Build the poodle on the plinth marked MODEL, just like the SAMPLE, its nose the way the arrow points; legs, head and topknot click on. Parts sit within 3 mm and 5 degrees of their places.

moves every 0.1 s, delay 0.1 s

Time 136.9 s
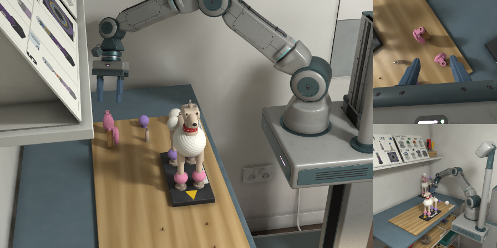C531 R440722646491590457410511542055e527634657

R513495477509536499500
R514498475507536500500
R514500474506535502500
R512508475505533503500
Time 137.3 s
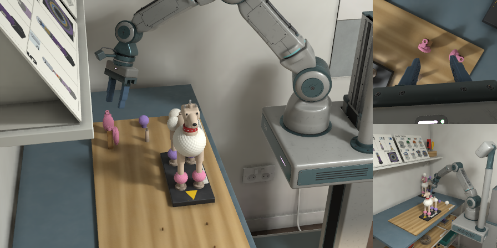C531 R446720634473594480449504586055e538621640

R509516478503530504500
R502523486501522504500
R498523494501513503500
R498515499501506501500
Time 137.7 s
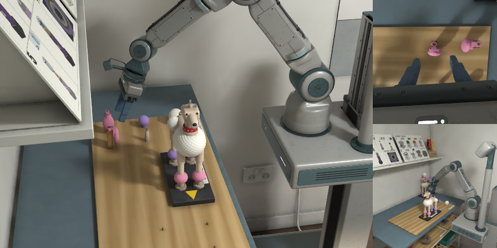C531 R448728628463593493479499598055e539621628

hold
R500500500
hold
hold
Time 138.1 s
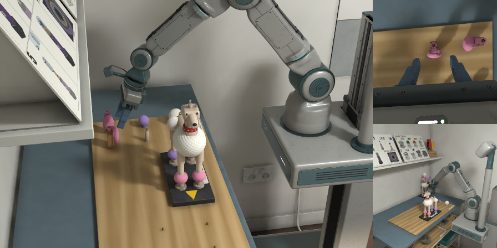C531 R448729628463593494481499598055e539621627

hold
R498509499499500500500
R496520499
R495528499499500500500
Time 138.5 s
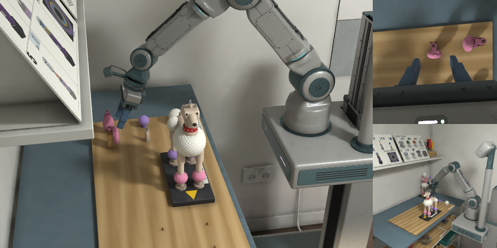C531 R447732628463593493481500598055e536623628

R495528498
R496523499
R496517499
R498509500
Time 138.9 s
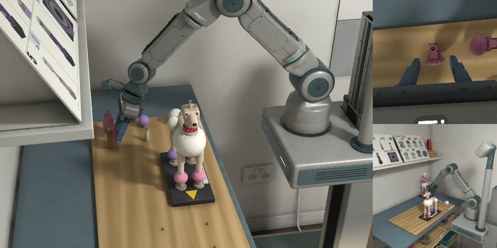C531 R445743627463593493481500598055e530629628

hold
hold
hold
R500499500500500500460
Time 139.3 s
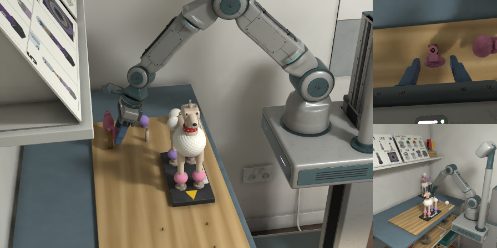C531 R445744627463593493481500598055e530629628

R500499500500500500460
R500500500500500500460
hold
R500498500
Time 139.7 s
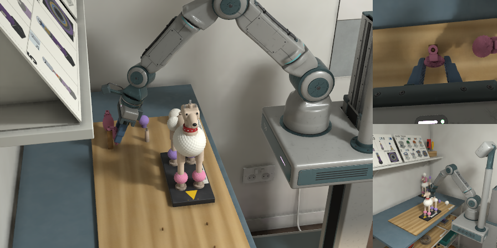C531 R445744627463593493481500598034e530629628

R500487500
R500473499501498500500
R504460495504488498500e519483499
R509454489508477496500e523481499
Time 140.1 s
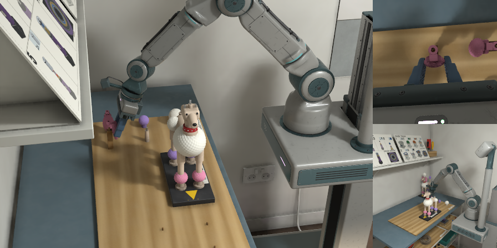C531 R446732626465593492470497595034e535625628

R516457483511470494500e523482497
R521464476512466493500
R522471473512464493500
R521474475510464493500
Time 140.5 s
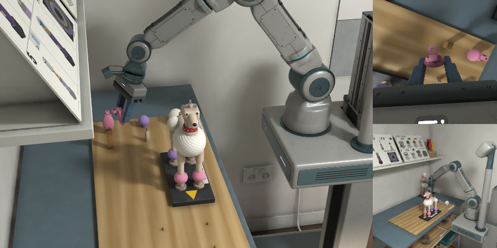C531 R454718617476597494432487572034e544618626

R521476476509464492500
R520477477508464492500
R519477478506463492500
R519477479505463491500
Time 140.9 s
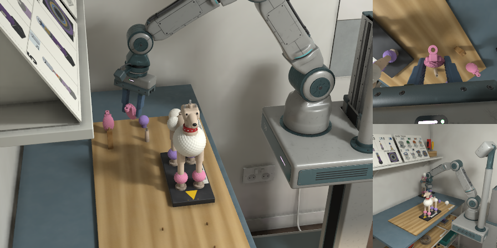C531 R463707607491600497402491519034e548615626

R519478480504463491500
R518479479503463491500
R518478479502463491500
R519478479500463491500
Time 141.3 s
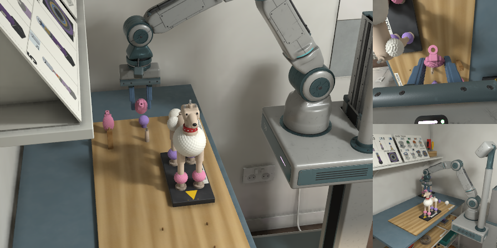C531 R470699599503600500404503471034e549615625

R519478479499463490500
R519478478498463490500
R519477477497463490500
R520476477495463490500
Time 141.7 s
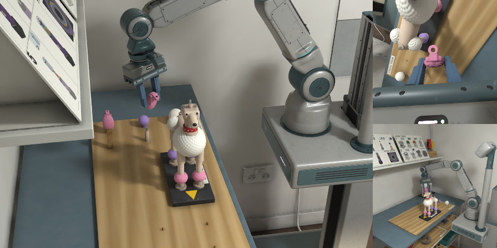C531 R480688589518598503440513421034e548616624

R521475477494464489500
R521474475493464489500
R523475472492464489500
R525480470492466490500
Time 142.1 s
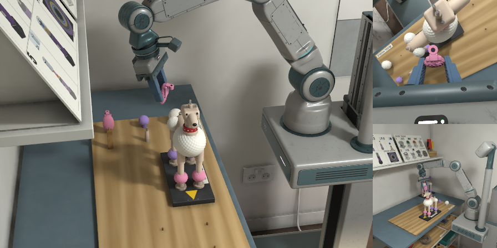C531 R488678579529595505484511402034e546617622

R521500476492471491500e492507496
R514519484493478492500
R506525493495487495500
R502519497497494498500
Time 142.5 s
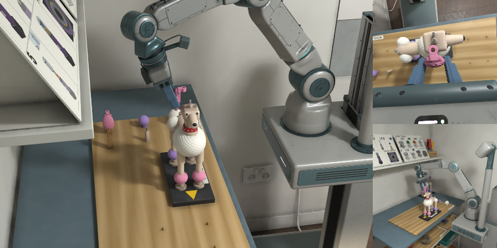C531 R494683572537592508518501402034e542620620

R502510500
hold
hold
hold
R501507500499499501500
